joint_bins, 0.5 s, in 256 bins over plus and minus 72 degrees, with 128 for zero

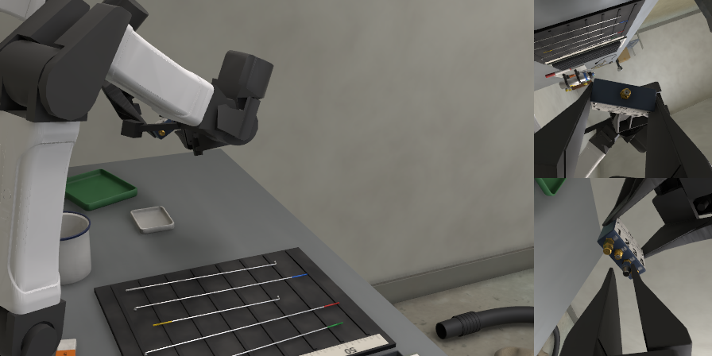R joints 29 13 112 -7 39 60, 369 49 178, 12 95 -29, -11 30 95, 17. L joints 15 -18 129 19 43 -66, 368 115 163, 32 -84 -44, 85 5 52, 54. Camera 40 -922 536, 41 82 -40, 90 -43 5

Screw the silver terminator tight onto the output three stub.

134 118 126 136 134 30 57 128 128 128 128 128 128 151
